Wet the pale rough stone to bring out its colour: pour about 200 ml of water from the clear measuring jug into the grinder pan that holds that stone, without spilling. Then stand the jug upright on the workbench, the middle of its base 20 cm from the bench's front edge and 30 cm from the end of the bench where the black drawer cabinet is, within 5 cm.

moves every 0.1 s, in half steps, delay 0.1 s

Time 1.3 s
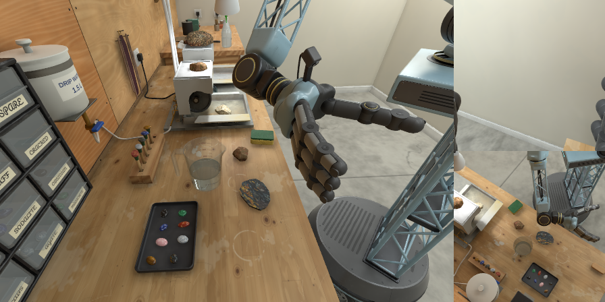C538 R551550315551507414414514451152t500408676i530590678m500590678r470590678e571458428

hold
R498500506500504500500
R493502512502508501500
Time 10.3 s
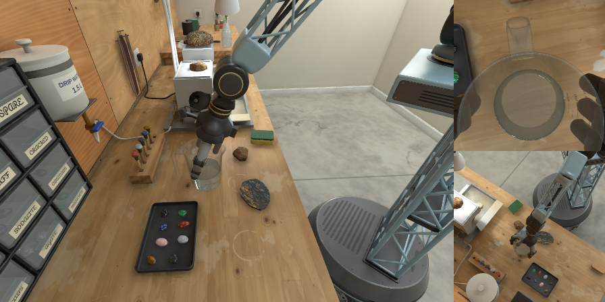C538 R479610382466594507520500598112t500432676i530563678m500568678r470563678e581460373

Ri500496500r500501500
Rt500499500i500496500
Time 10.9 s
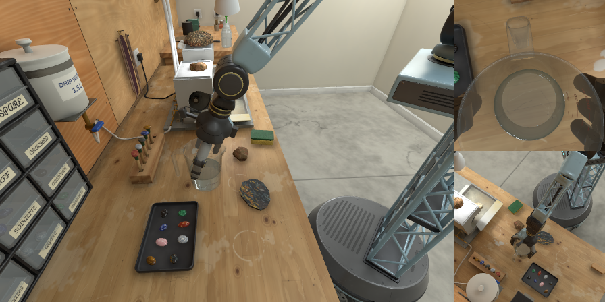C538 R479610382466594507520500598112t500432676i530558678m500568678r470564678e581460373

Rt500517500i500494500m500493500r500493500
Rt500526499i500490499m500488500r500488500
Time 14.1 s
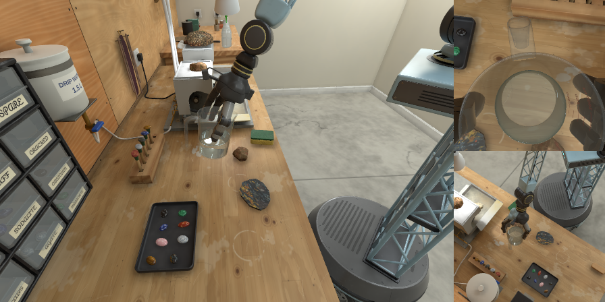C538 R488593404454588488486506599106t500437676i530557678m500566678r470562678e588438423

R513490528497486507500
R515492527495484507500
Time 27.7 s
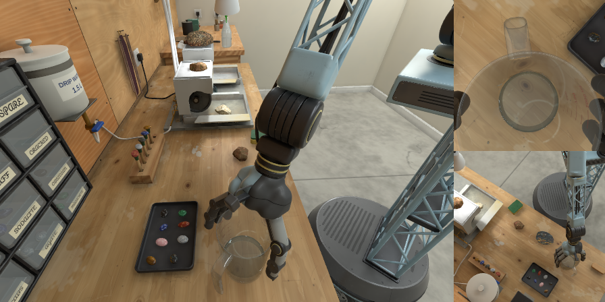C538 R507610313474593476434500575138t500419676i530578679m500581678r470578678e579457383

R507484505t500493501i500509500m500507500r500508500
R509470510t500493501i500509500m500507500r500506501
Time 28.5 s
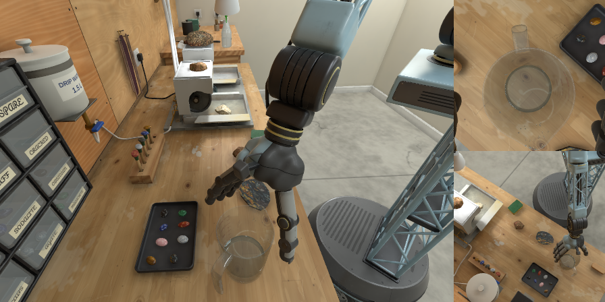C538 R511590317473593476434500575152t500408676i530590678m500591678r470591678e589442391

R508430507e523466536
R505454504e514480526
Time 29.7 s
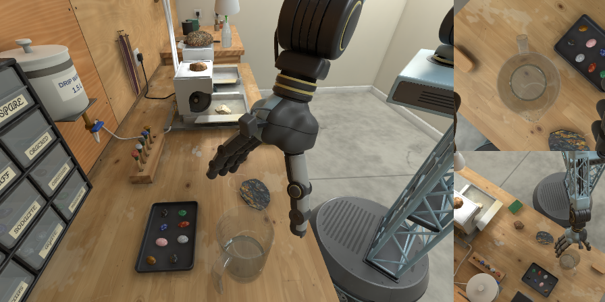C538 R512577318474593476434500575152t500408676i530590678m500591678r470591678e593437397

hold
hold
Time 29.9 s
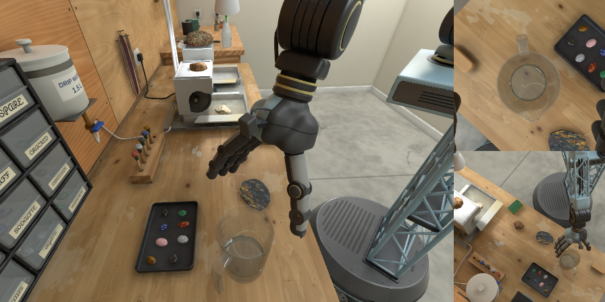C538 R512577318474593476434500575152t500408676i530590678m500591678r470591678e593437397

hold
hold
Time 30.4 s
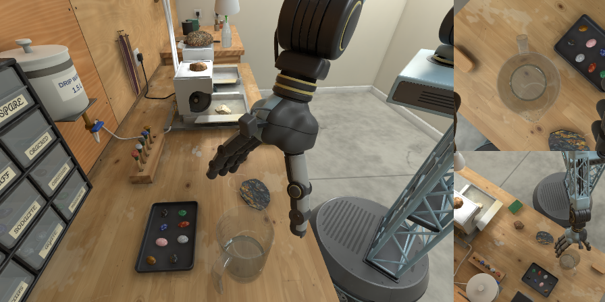C538 R512577318474593476434500575152t500408676i530590678m500591678r470591678e593437397

done
